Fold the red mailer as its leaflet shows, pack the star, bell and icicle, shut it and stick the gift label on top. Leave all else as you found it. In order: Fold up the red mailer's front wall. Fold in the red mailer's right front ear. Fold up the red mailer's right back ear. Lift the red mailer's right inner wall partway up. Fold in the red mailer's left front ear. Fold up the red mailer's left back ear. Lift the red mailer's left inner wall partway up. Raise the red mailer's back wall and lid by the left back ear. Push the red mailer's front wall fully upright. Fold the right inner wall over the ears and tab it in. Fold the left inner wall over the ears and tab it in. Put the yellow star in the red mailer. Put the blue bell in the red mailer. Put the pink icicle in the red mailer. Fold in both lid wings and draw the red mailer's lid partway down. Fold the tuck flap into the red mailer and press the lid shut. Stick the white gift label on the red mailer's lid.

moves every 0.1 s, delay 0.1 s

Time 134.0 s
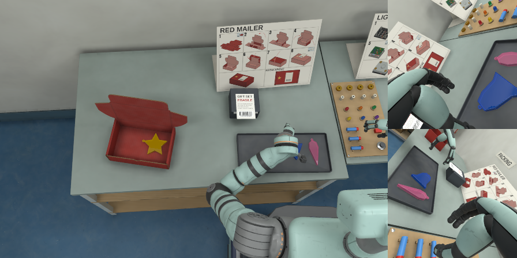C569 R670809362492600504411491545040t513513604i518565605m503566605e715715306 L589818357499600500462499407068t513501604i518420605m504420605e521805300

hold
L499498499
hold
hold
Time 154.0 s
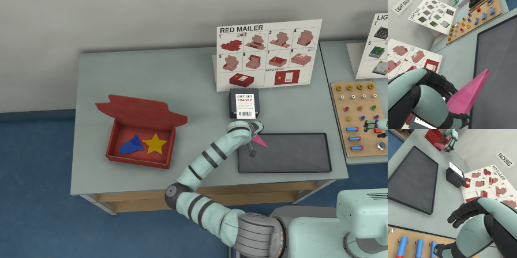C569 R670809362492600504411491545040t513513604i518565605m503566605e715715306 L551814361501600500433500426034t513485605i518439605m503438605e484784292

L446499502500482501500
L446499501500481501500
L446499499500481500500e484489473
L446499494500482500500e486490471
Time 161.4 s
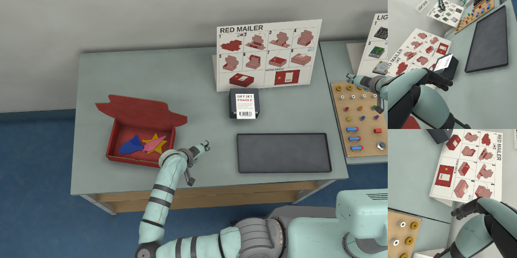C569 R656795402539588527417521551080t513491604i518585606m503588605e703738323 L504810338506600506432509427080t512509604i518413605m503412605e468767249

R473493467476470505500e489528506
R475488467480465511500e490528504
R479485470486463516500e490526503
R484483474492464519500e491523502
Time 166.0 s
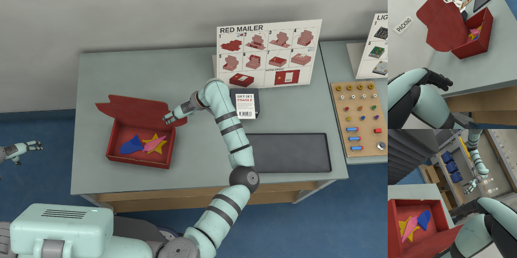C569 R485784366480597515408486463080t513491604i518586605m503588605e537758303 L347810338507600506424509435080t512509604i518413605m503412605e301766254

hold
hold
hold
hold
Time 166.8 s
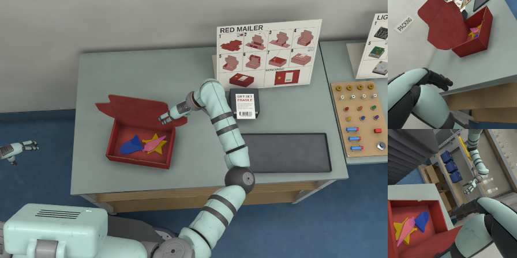C569 R482784366479597515408486463080t513491604i518586605m503588605e534758303 L344810338507600506424509435080t512509604i518413605m503412605e298767254

hold
R501498499
Re500501502 L500497499e499501501
R500497498e502505503 L500497499e498502502
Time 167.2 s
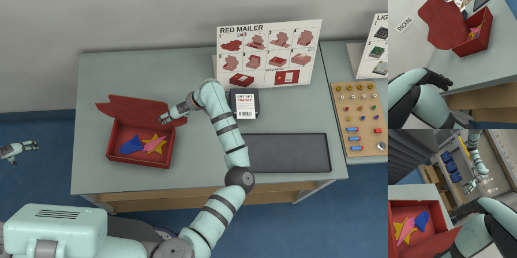C569 R483784366479597515408486463080t513491604i518586605m503588605e534758303 L344810338507600506424509435080t512509604i518413605m503412605e298767254

Re504508504 Le498504502
Re505509505 Le498506502
R501498499e505509505 Le498507502
R501498499e505509505 L501498499e498507502
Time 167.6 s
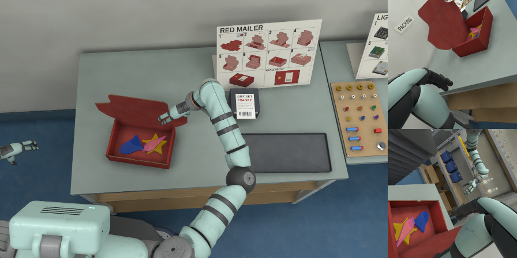C569 R482784365480597515408486463080t513491604i518586605m503588605e536762305 L344810338507600506424509435080t512509604i518413605m503412605e297769254

R501498499e503508505 Le499506502
Re502506503 L501499498
hold
R500499498
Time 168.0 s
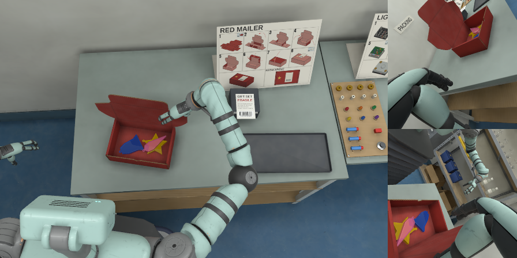C569 R483784366480597515408486463080t513491604i518586605m503588605e538764306 L344810338507600506424509435080t512509604i518413605m503412605e297771254

L500498499
hold
hold
R492500514 L519493510502510500500
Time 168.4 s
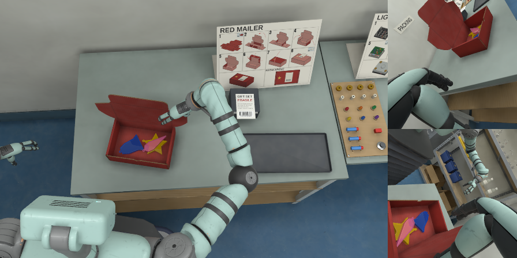C569 R482784365479597515408486463080t513491604i518586605m503588605e538764306 L344810338507600506424509435080t512509604i518413605m503412605e297771254

R484500527 L538486520503519499500
R488500521 L544484525504522499500
R496499507500501500500 L544484525504523499500
L545483522504522499500e513503557
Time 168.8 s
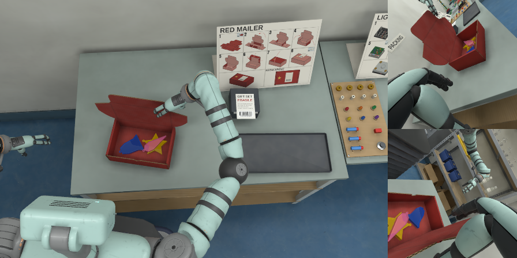C569 R478784374479597514408486463080t513491604i518586605m503588605e530763312 L359805348510599508410512459080t512509604i518413605m503412605e298767277

L546482522505522498500e519513556
L545482523505523498500e526516558
L544483524504523499500e532515558
L545483524504522499500
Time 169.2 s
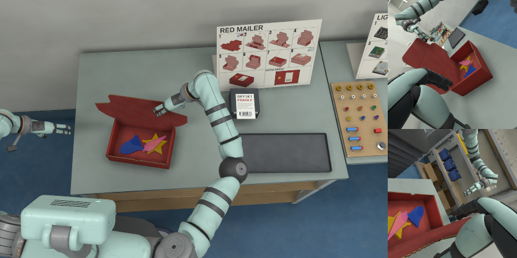C569 R478784373479597515408486464080t513491604i518586605m503588605e530763312 L376799357514599509402515488080t512509604i518413605m503412605e305771295

L545483524504522498500
L545483523505522498500
L545483523505522499500
L545483523505522499500
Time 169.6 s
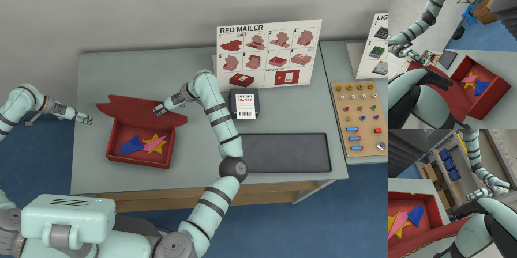C569 R478784374479597515408486464080t513491604i518586605m503588605e530763312 L396792368519598509404516523080t512509604i518413605m503412605e322774318

L544483523505522499500
R500499499 L542484523505521499500
L537486520504518499500
L522491511503511499500
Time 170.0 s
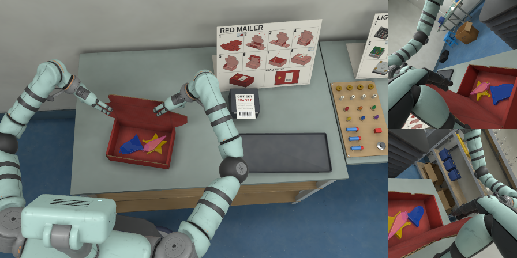C569 R478784374479597515408486464080t513491604i518586605m503588605e530763312 L416786379523597508418515555080t512509604i518413605m503412605e347768335

hold
hold
hold
L499499499
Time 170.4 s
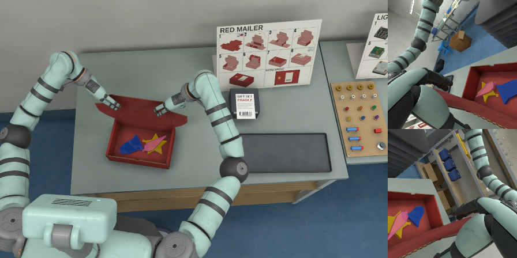C569 R478784373479597515408486464080t513491604i518586605m503588605e530763312 L422784382524597508424514563080t512509604i518413605m503412605e355765339

hold
R501505499t500508501i500497500m500495500 L499505500t500492501i500505501m500505500
R502517499500499500500i500497500 L497517500500499500500
R502526500t500507501i500498500m500495500 L497526500t500493501i500504500m500505500
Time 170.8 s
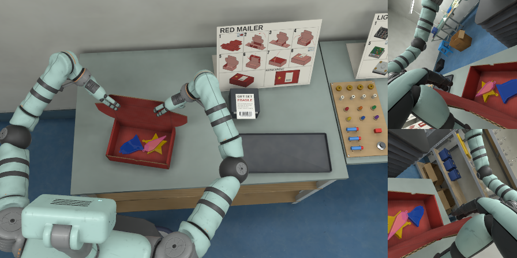C569 R478785374479597515408486464080t513493604i518585606m503587605e530763312 L421785382524597508424514563080t512507604i518414605m503413605e355765339

R502529500t500505500i500501499m500495500 L497530501t500495500i500503500m500505500
R502525498500501500500t500505500i500503498m500495500 L497525499500499500500t500496500i500503500m500505500
R504515495501503501500m500495500 L496515496500497500500t500496500i500504500m500505500
R503506492500506502500t500505500i500508498m500495500 L495506494499493499500t500496500m500505500
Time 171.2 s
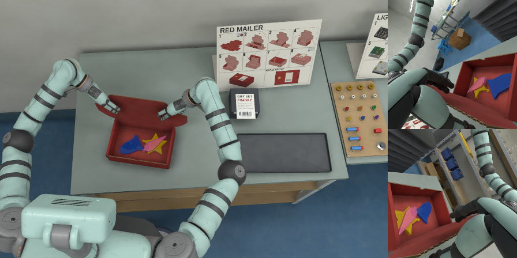C569 R479797374479597514408486464066t513501605i517579607m503580605e530770310 L420797383524597508423514562066t513499605i517419606m503420605e354773337

R502500491499511503500t500505500m500495500 L495500492498489497500t500495500i500503500m500505500
R500497491498516504500m500495500 L497497491497484496500i500503500m500505500
R497495493496520505500t500504500m500495500 L500495492495481496500t500496500i500503500m500505500
R495494495496520505500t500504500m500495500 L503494493494480497500t500496500i500503500m500505500
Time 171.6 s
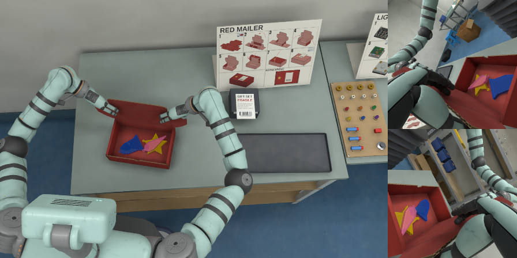C569 R480799371478596517404481479061t513506605i517586605m504574605e536775304 L418799380526596510414519547057t512494605i517424606m504426605e347778333

R493494495496519504500m500495500 L505494494495481497500t501496500i500503500m500505500
R493495496495518504500t501504500m499495500 L506495495495482497500i500503500m499505500
R493496497495516504500m499495500 L506496495495483498500i500503500m499505500
R493497497496514503500m499495500 L505497495495486499500t502495500i500503500m499505500
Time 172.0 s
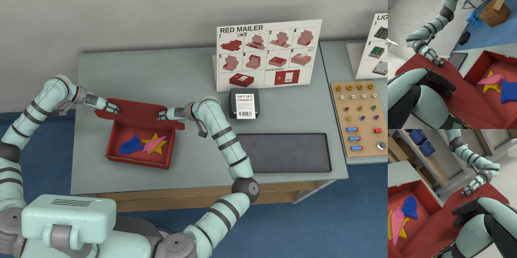C569 R477797369477596516404474513058t510506604i517587605m504567605e542777298 L420797378527596509405526516051t511494604i517428606m504432605e340781328

R494498496496511502500m500495500 L504498495495490499500t502500500i500504500m499505500
R495499496496507502500t502500500m500495500 L504499494495494500500m500505500
R495499497496503501500m500495500 L504499495496497500500i500504500m500505500
R495499496497500500500m499495500 L504499495497499500500i500505500m500505500
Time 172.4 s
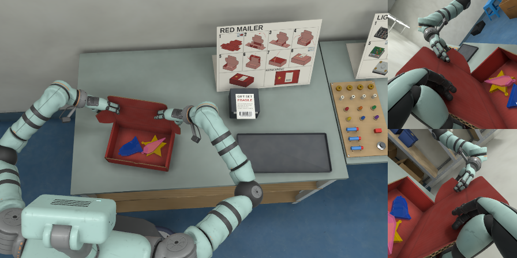C569 R475797368476596515408473527057t510505604i517587605m504562605e543777296 L422797376527596506404527502049t510497604i517431606m504438605e338781327

R494500495498498500500t503502500m499495500 L504499494498502500500t503497501m500505500
R494500495500497500500m500496500 L504499493500503500500t503497501i500505500m500505500
R494499494502498500500t503503501m500495500 L503500493502502500500t502497501i500506500m500505500
R495500493503498499500m500496500 L502500492503502500500t502498501i501506500m500505500
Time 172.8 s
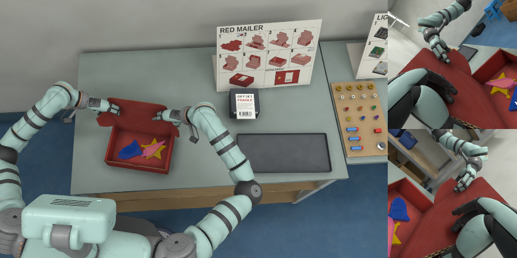C569 R473797366476596512407473526057t511501604i517587605m504555605e543777296 L424797374527596504404527503047t511501604i517437606m504446605e339782327

R496501493503498499500t502503500m500496500 L502500492504502500500i501506500m500505500
R497501494503499499500t502502500m500495500 L501501494504501500500t502498501i500506500m500505500
R498500496503499500500 L500501496503500500500t502498501i500506500m499505500
R498500497m500495500 L500500497i500507500m499505500
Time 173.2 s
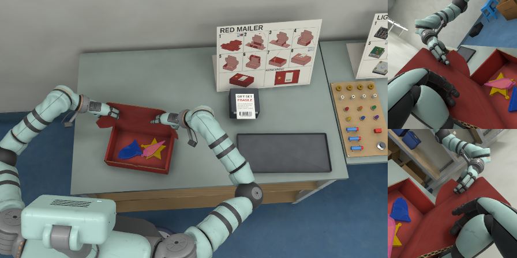C569 R472798364477596516406473523057t511499604i517587605m504551605e544778295 L424798372527596508404527505044t511504604i518444606m504451605e338783326

R498500498501500500500m500495500 Lt502499501i500507500m500506500
Rm500495500 Li500507499
Rt501503501m500497500 Lt502499500i500507499m500504499
Rt501511501i500495502m500499499 Lt502499500i500506499
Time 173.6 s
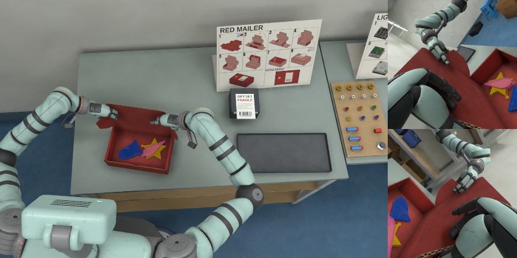C569 R472798364476596518406473523054t511499604i517587605m504545605e544779294 L424798371527596509404527506039t511506604i518452606m504456606e337783326

Rt502519501i500490503m500498498 Li500504500
Rt503526499i500486503m500496497 Lt502491502i499503499m500503499
Lt502482503i499506497m500505498
Rt502520498i500492501m500496499 Lt502475502i499509494m501506497
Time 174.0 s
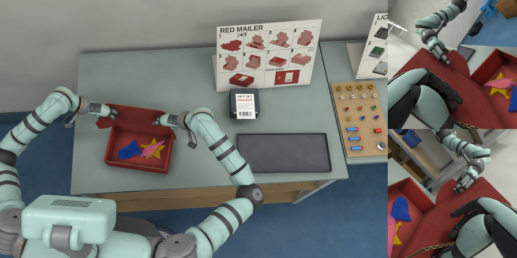C569 R472798364477596517406473523040t512507605i517578607m504542603e544779294 L424798371527596509404527506035t511506604i518457605m503459605e337783326

Rt502517496i500492498m500494499
Rt501516496i500492498m501493499 Lt501482500i500505498
Rt501515496i500494497m501493499 Li500501500
Rt501519495i500490497 Lt501485497i500503500m500504499
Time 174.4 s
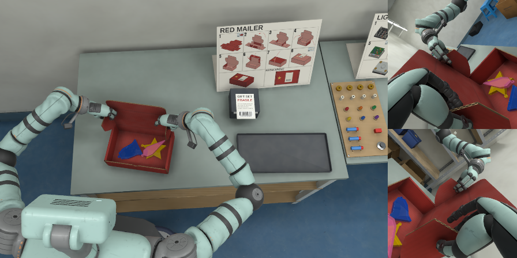C569 R472798364476596517407473523017t513521603i517566607m504536602e544779294 L424798372527596509404527506012t512490606i517466600m504465602e337783326

R500498499500500500500 L500498499t502479494i499507498
hold
Ri500496499m501495497 Lt502485496m501503499
Rt500513496m501494496 Lm501504498
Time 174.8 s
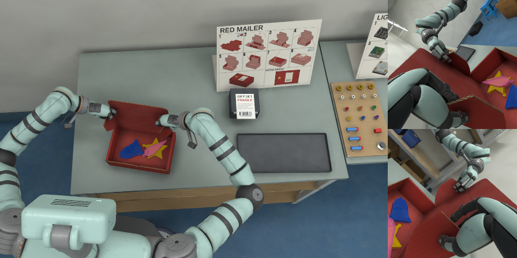C569 R472798364476596517407473523006t514528603i517556604m503535604e544779294 L424798372527596509404527506001t512482604i516470600m503466603e337783326

Lt502485497i499504498
R499499498t500513496i500498500m501493496 L500499498500499500500t502485496m501504498
R498500495503500499500 L501500495503491500500t502484496
R498500492507500499500 L503500492506483499500m501505497
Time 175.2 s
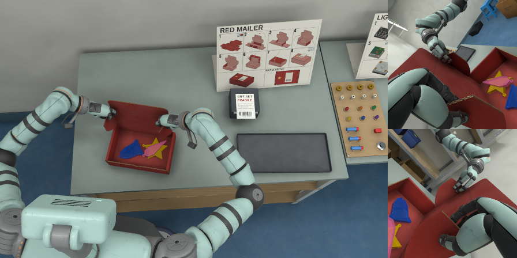C569 R472798364476596517407473523004t514528603i517554603m504536604e544779294 L424798371527596509404527505001t512482604i516470600m504466603e337783325

R498500490508499499500t499513496m501492495 L504500490508479498500
R498501489509499498500 L504501489509479497500
R497504485513500498500i500499500 L502503485513487495500
R496507480518500497500t499513495m501492494 L499506480518496495500t502485496
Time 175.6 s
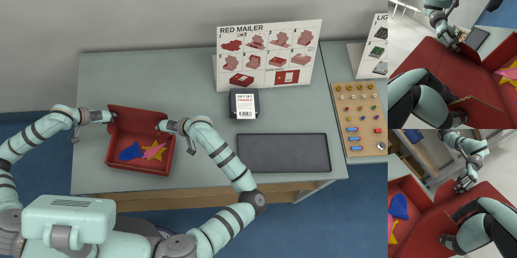C569 R472799360478593528406472520003t514529603i517553603m504536604e546781289 L425799369523593527406529481001t512481604i516470600m504466603e332786320

R496510480520500496500 L498509480520499496500e494534468
R497511484521500497500m501491494 L498511483521500496500m501506496e498536465
R498514490521499497500t499512496 L498513489521500497500
R499517495521499496500t499511496 L499516495521500497500
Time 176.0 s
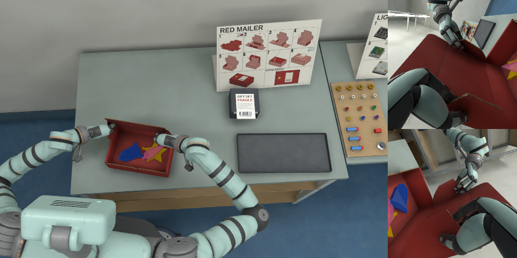C569 R470803353482580558405471510001t514530603i517552603m504536604e549792275 L424803361528577557410541489000t511480604i516470601m504466603e328802303

R500521500521500496500m501489493 L501520499521500496500i499505497
R500522502520500496500 L501521500521500496500t503487497
R500522502520500496500 L500521501521500496500
R500522502521500497500 L500521502521500497500
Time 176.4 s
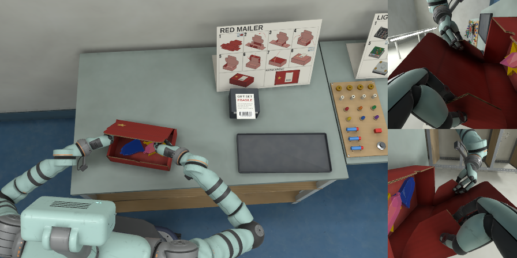C569 R471809353486562577403474502001t514531603i517552603m504536604e546801266 L424809361531558575411547501000t511480603i516470601m504466603e329811292

R500520503518500497500t498510497 L501518503518500497500
R500517504514501497500 L501515503514500497500
R500511503508501498500 L501509502508499499500t504487497i499506496m501507495
Re498503499 L500503500503499500500
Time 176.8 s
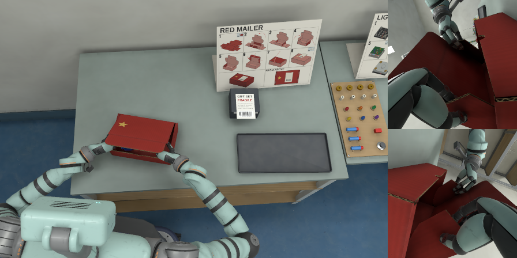C569 R471817354488540591402479496001t514530603i517552603m504536604e543807259 L424816362534534588414548514000t511480604i516470601m504466603e332816284

R500502500 L500500499501500500500
R500501500m501489492
hold
Lt503489498i499504497m501505496
